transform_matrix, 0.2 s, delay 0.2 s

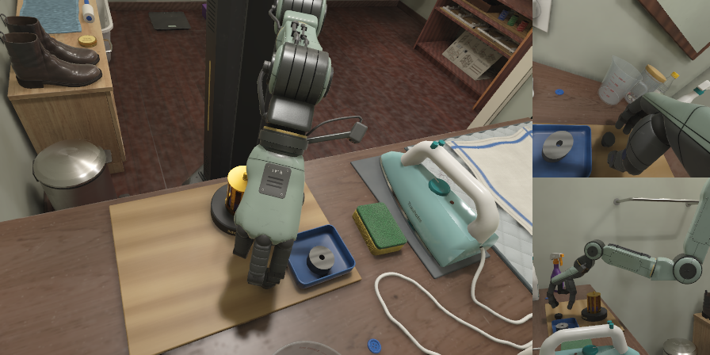R 553 -348 78, 6 -2 -100, 73 -69 5, 43, tips 19 25 149, 31 87 150, 8 88 149, -13 48 80. Camera 727 -541 532, -50 44 -74, 51 85 15
matrix: 0.685 0.726 0.055 0.553 0.728 -0.686 -0.021 -0.348 0.023 0.054 -0.998 0.078; gripper: 0.043; thumb: 0.019 0.025 0.149; index: 0.031 0.087 0.150; middle: 0.008 0.088 0.149; ring: -0.013 0.048 0.080

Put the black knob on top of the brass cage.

matrix: 0.583 0.813 0.000 0.567 0.813 -0.583 0.004 -0.350 0.003 -0.002 -1.000 0.067; gripper: 0.042; thumb: 0.019 0.026 0.149; middle: 0.008 0.087 0.149
